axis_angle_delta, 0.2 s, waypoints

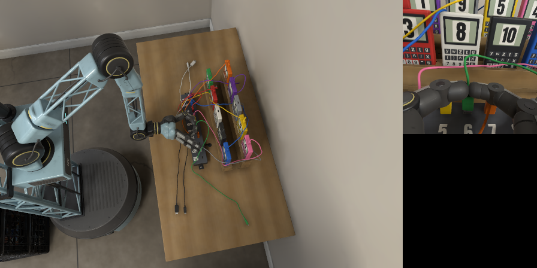R 743 54 90, 99 -7 -15, -7 -100 2, 0, tips 0 -14 157, 30 121 161, 0 7 160, -30 120 161. Base. Camera 659 -485 1420, 7 34 -94, 98 -20 0

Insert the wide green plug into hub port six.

position: 0.1 0.0 -0.4; rotation: 0.81 0.12 0.57 0.1; gripper: 0.0; thumb: 0.0 0.2 -0.1; index: 0.0 0.0 0.0; middle: 0.0 -0.5 -0.3; ring: 0.0 0.0 0.0
base: 0.0 0.0 0.0
